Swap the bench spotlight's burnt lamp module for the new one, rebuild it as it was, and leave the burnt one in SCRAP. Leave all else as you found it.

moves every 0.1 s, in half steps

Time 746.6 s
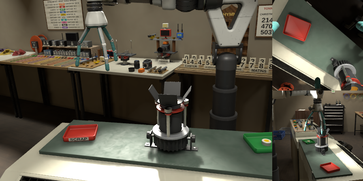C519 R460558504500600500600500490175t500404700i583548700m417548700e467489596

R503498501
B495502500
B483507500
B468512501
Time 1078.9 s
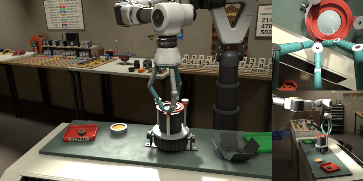C519 R522586446500600500592500461019t500484699i513508699m487508699e491511533

R505496504500646500500
R505496504500648500500
R505496504500648500500
R505496504500648500500t500512496m515489493
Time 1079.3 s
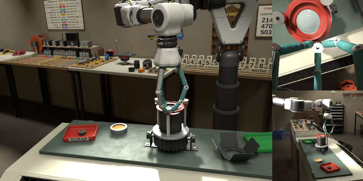C519 R522586447500600500533500406019t500485699i513509699m486508699e491512533

R504496503500646500500e501506502
R504496503500646500500
R504496503500648500500
R504496503500648500500
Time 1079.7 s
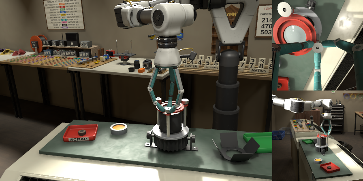C519 R522586447500600500462500407019t500485699i513508699m486508699e491513533

R504496503500648500500e501508502
R505496502500646500500
R505496502500646500500
R505496502498648501500e499504503
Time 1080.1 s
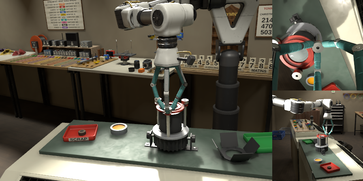C519 R522586447500600501403500475019t500485699i514508699m486508699e492515533

R504496503498648501500
R504496503498648501500
R504496503500640500500
R503496501500600500500
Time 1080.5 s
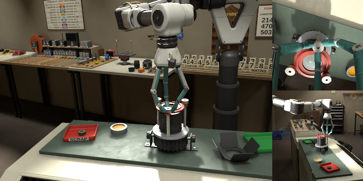C519 R522587447500600500411500546018t500485699i515507699m488508698e492516534

R503496501500556500500
Ri482493494m512490495
hold
hold
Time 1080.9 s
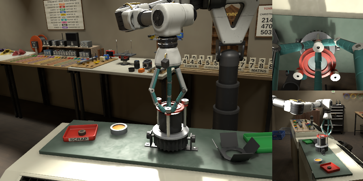C519 R523586447500600500425500566018t500485699i516507699m488508698e492517533

Ri481494493m511489495
Rt500506498i490497497m506494498
Rt500499500i500500501m501500500
Ri501500500m499501500
Rt500498500i501501500m499501500
Rt500498500i502501500m499500500
Rt500498500i502501500m498501500
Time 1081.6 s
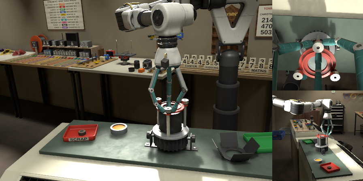C519 R522586447500600500425500566024t500482699i518508700m486510699e492516533

R502492504500484500500t500492500i507505500m491504500
R502484504500456500500t500492500i505505500m491504500e497488499
R502476504500422500500e496480500
R502472504500392500500t500497501i501502500
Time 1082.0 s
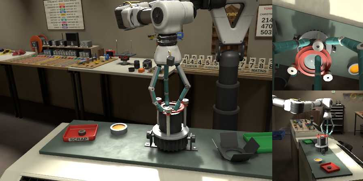C519 R522584447500600500410500543041t500474699i524513700m477514699e491515533

R501466506500374500500
R501460511500364500500m499500501
R498452517500360500500
R495450528500358500500e481476524
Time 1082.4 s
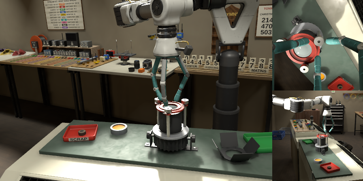C519 R522579448500600500402500479043t500472700i524513700m476514700e490512534

R492454539500358500500e476474531
R488462548500360500500
R486472553500360500500
R484482559500360500500
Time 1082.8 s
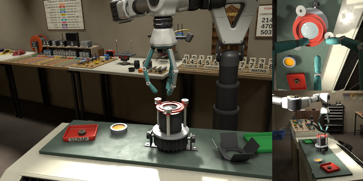C519 R520572456500600500456500410043t500472700i524513700m476514700e486508540

R485492561500358500500
R485502561500358500500
R487514555503358501500e477496549
R488526550503358501500e479496546
